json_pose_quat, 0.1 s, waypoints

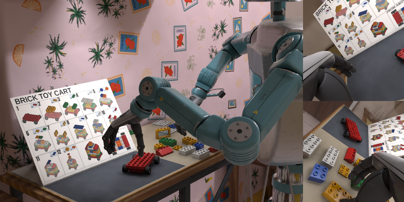R 338 -238 66, 0 0 -100, 82 58 0, 41, tips 15 18 124, 24 75 125, 6 75 125. L 541 200 143, 0 0 -100, -94 34 0, 80, tips 16 1 124, 24 -95 126, 7 -94 125. Base. Camera 398 1428 585, 5 -97 -23, -100 -5 -2
{"right": {"position": [0.338, -0.238, 0.066], "rotation": [0.000, 0.460, 0.888, 0.000], "gripper": 0.041, "thumb": [0.015, 0.018, 0.124], "index": [0.024, 0.075, 0.125], "middle": [0.006, 0.075, 0.125]}, "left": {"position": [0.541, 0.200, 0.143], "rotation": [0.001, 0.575, -0.818, 0.001], "gripper": 0.080, "thumb": [0.016, 0.001, 0.124], "index": [0.024, -0.095, 0.126], "middle": [0.007, -0.094, 0.125]}, "base": [0.000, 0.000, 0.000]}

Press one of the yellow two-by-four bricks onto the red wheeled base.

{"right": {"rotation": [0.000, 0.461, 0.888, -0.002], "gripper": 0.042, "thumb": [0.014, 0.018, 0.124], "index": [0.024, 0.074, 0.126]}, "left": {"position": [0.541, 0.200, 0.142], "rotation": [0.001, 0.577, -0.817, 0.001], "middle": [0.007, -0.095, 0.125]}, "base": [0.000, 0.000, 0.001]}
